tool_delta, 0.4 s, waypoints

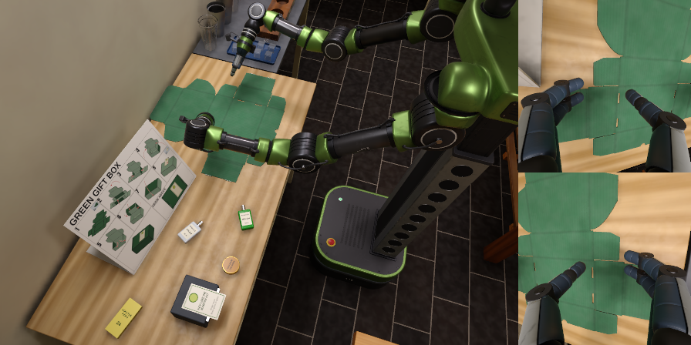R -72 1115 1205, -36 92 -18, 19 26 95, 55, tips 0 -36 146, 12 36 146, -12 36 146. L -180 1115 844, -16 93 33, 33 -27 90, 59, tips 0 39 145, 12 -38 146, -12 -38 146. Base. Camera 2089, 2 85 52, 100 -3 0

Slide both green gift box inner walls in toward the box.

R486511541500500500501t500500500i500500500m500500500 L489488542500500500501t500501500i500500500m500500500 B500500500
